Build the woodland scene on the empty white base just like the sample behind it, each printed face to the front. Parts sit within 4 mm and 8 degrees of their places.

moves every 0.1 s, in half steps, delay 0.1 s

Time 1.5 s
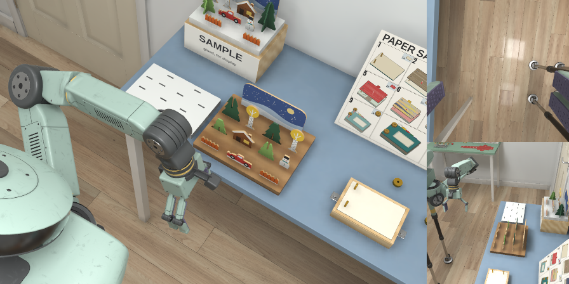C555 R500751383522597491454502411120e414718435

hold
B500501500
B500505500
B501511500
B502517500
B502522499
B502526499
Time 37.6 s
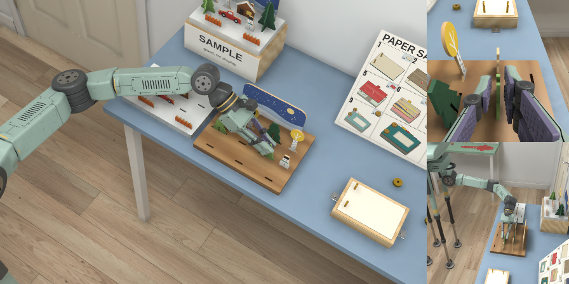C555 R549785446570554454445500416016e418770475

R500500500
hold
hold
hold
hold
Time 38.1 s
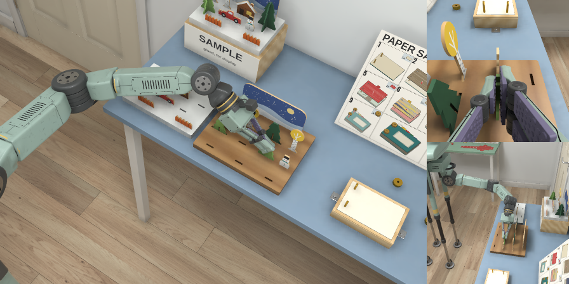C555 R549785446570554454445500416003e418770475

hold
R500484500
R498464502
R493436505
R484418509
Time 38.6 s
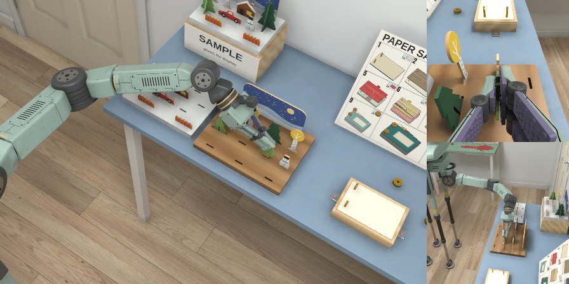C555 R549781446570554454445500416003e418768476

R466410520
R446416534
R428440547
R416462555e428504527
R407482561500500500500e424516526
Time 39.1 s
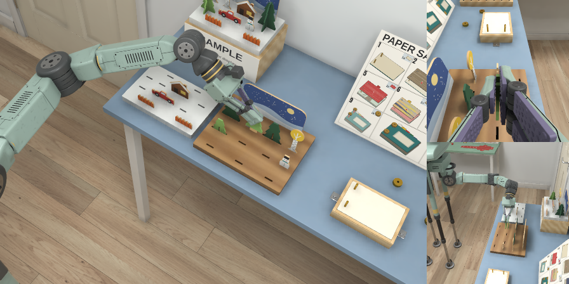C555 R538762453570554454445500416003e410759480

R407496561
R405502561
R405504561
R402504562
R404504563
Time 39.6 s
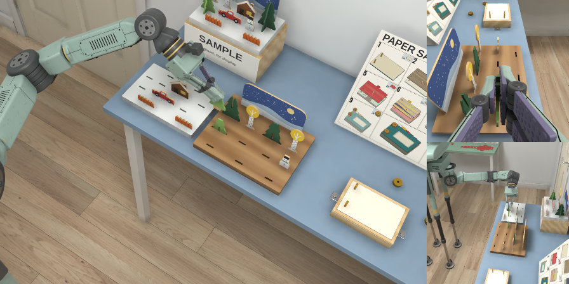C555 R512760470571554455446500416003e389764486

R404504563
R407506559
R405504561
R402504562
R404504563
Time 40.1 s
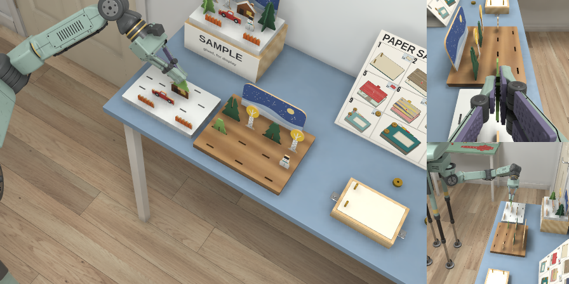C555 R486760486571554454446500416003e370769486

R409508562
R409522562
R416542555
R437566543
R456584528
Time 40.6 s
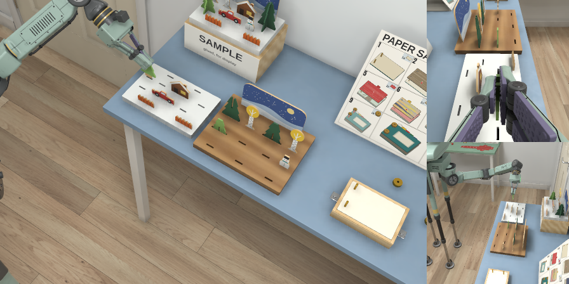C555 R465765500571554454446500416003e355773483

R479574512500500502500
R493556505
R500528500
R500510500
R500502500
